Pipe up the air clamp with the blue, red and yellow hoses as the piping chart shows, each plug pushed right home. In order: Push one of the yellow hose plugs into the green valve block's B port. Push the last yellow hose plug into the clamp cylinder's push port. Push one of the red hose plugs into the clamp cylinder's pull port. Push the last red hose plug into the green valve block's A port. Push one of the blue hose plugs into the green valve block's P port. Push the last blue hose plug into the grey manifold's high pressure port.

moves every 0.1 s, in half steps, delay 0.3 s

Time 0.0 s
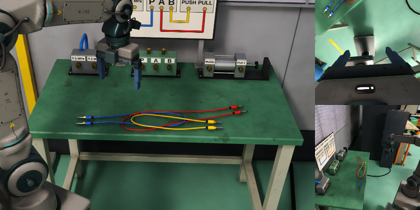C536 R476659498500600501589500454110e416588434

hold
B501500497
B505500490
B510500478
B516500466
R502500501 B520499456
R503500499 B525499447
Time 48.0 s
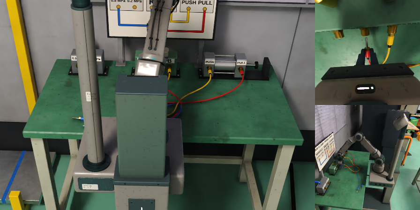C536 R503740644500600497600500498014e509619583

hold
R500500500
hold
hold
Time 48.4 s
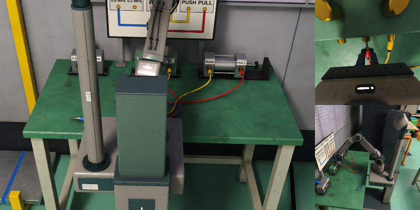C536 R503740647500600497600500498014e509621584

R500500506
R501500515
R501502522
R501502526
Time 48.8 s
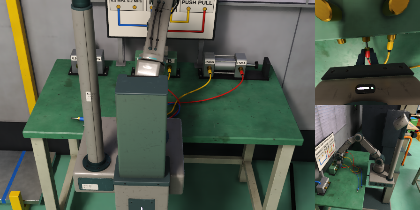C536 R503740647500600497600500498014e509621585

R501502526500502500500
R501502532
R501502537
R501502532
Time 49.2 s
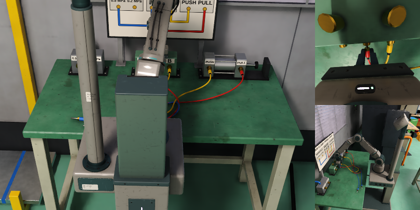C536 R503740650500600496600500498014e509623586

R502502529
hold
R501502520
R501502509508500501500
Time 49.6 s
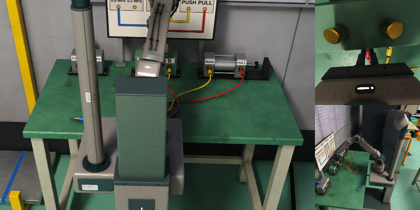C536 R503740652500600494600500497014e509626588

R501502503
R501500498
R501500498
hold
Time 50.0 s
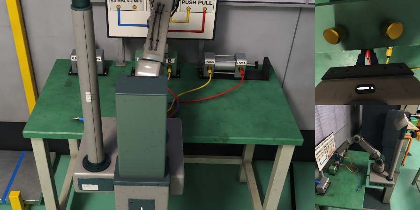C536 R503740652500600495600500497014e509625588

hold
R500500500502500501515
R499500502
hold
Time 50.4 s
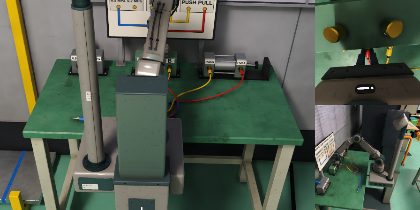C536 R503740652500600496600500497014e509624587

hold
hold
hold
hold
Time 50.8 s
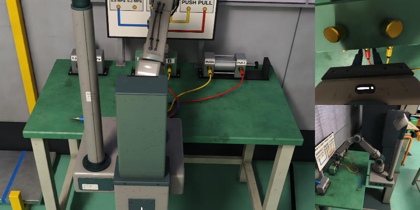C536 R503740653500600497600500497029e509624587

R501480498
R496460492500496500500e505478481
R482440479500486500500
R466430464500476500500
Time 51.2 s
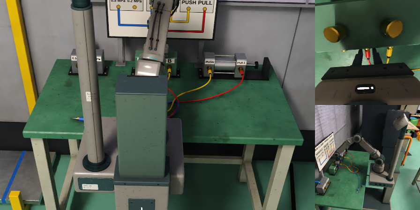C536 R503740652500600497600500497029e509624587

R452426452500466500500
R441432440500460500500
R431452427500458500500
R422474418500456500500
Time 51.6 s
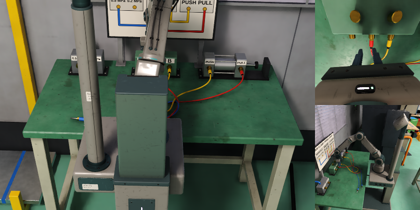C536 R498727647500600497600500510029e509617580

R416492411500456500500
R412500410500456500500
R413504408499456502500
R413506408499456502500
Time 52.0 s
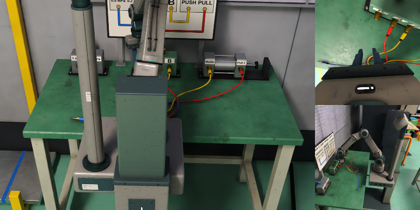C536 R480718629501600499590500544029e502604566

R414506409499458502500
R413506408500458500500
R413506408500458500500
R414508410499456502500
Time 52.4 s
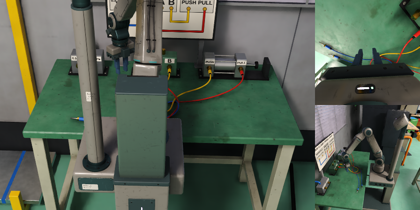C536 R462719610501600499572500570029e495599558

R417516414499456502500
R422526416499456502500
R431538427499460502500
R443546441499464502500
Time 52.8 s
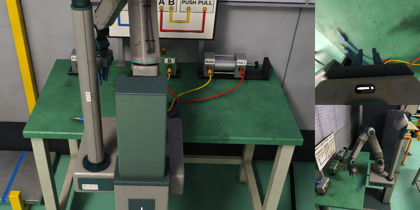C536 R443721591501600500546500589029e488597553

R455546454499470502500e462524535
R468542467500478500500
R479532477500486500500
R488522485500490500500
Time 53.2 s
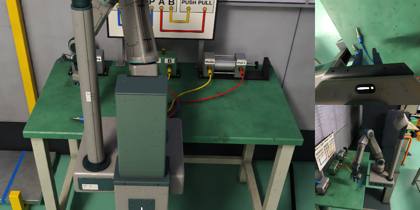C536 R431729579500600500523500597029e481599557

R494510493499494502500
hold
hold
hold
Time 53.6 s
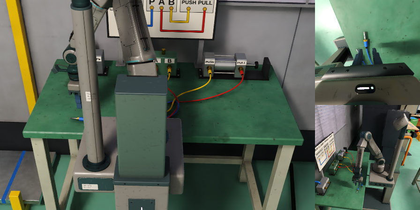C536 R427736574500600500513500599029e474603562

hold
R499516497
R496534494
R492550493500498500500
R494556493
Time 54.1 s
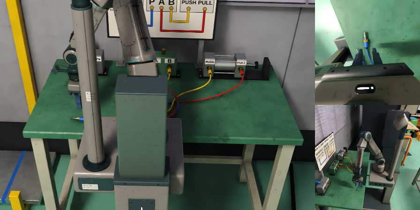C536 R427736575500600500513500599029e474603562

R497554497
R498544499
R500530500
R500520500
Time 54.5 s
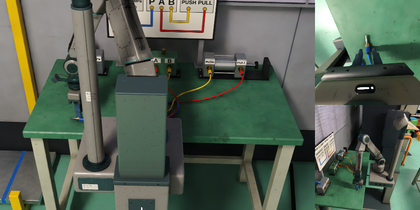C536 R426747573500600500512500599029e467608566

R500510500
hold
hold
R501500498500500500471
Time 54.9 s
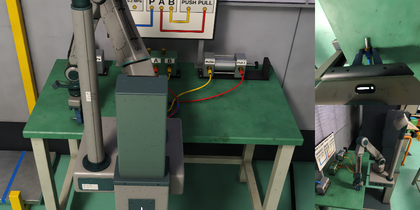C536 R426753573500600500512500599029e460613568

R500500500
hold
hold
hold
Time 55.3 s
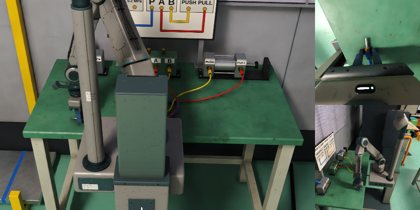C536 R426753573500600500512500599014e460613568

hold
R500480500500504500500
R502460501500510500500
R505434504500520500500
R507416509500528500500
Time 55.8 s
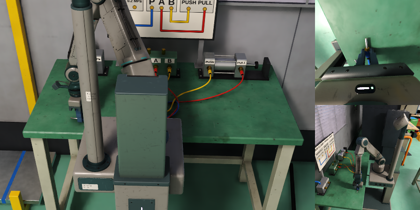C536 R426753573500600500512500599014e460613568

R515404523500538500500
R524404539500544500500
R534414557500550500500
R543430574498554499500
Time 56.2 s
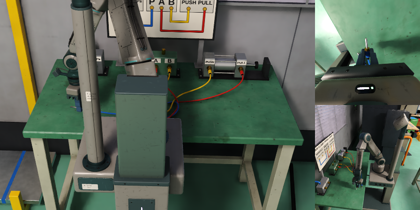C536 R427738575500600500528500596014e469605563

R554460590498554499500
R561484601501554498500
R565498607501552498500
R565500607501552498500
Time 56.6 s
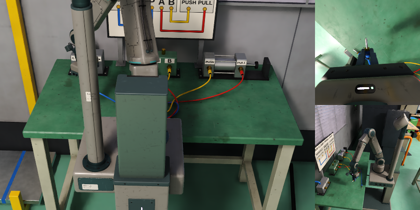C536 R435721588499600500561501579014e482597553

R565500607500552500500
R564500605502550501500
R560502597503548499500
R554504590503544499500e518528543
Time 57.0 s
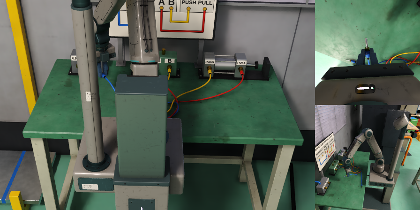C536 R448720610500600499586500550014e487600559

R545508579501538498500
R541512567500532500500
R532516552500526500500
R523516541502520501500
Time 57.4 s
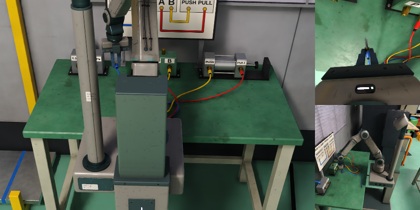C536 R462721632500600500599500515014e492607570

R517514528503516499500
R511508517501510498500
R505504508500504500500
hold
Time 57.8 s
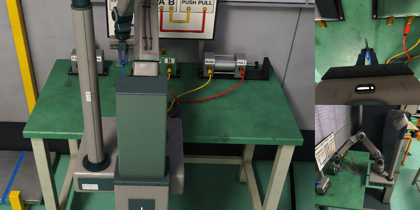C536 R467724640500600500600500501014e493610575

hold
hold
hold
hold
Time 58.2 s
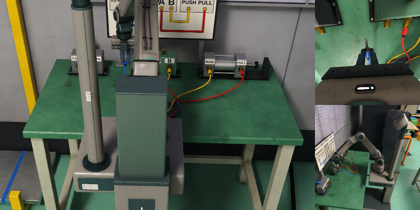C536 R468725642500600500600500497014e493612577

R515514499
R533530502
R554546503498500499500
R563552502
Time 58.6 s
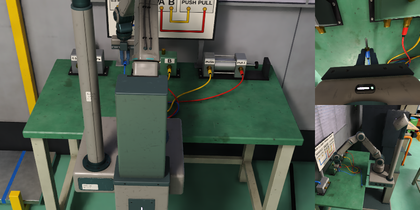C536 R468725642500600500600500497014e493612577

R561552501
R554546503499500502500
R536530511
R518514521
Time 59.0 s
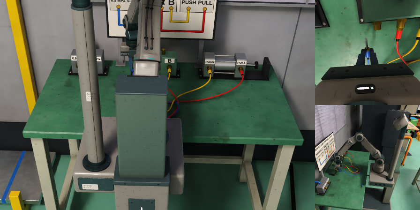C536 R480735642500600499600500497014e497615580

R504502523
R500500517
R500500511501500498500
hold
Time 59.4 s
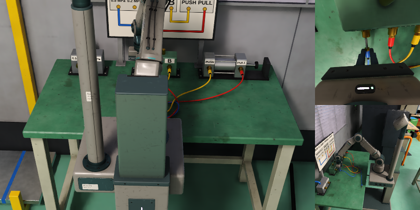C536 R486740645499600499600500497014e501619584

hold
hold
R499500508
R499500519
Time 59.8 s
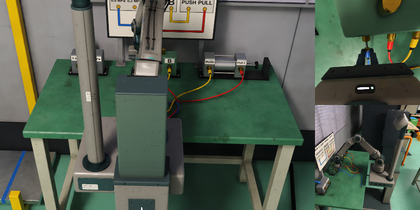C536 R487740647501600499600499497014e501621585

R500500523
R498502527
R498502527
R499502532
R498502533
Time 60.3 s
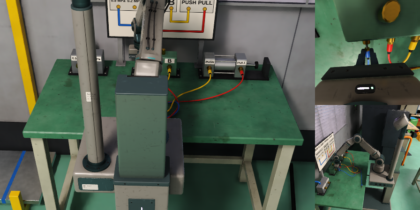C536 R487740650500600499600499497014e501622587

R500502530
R498502527
R499502525
R498502516
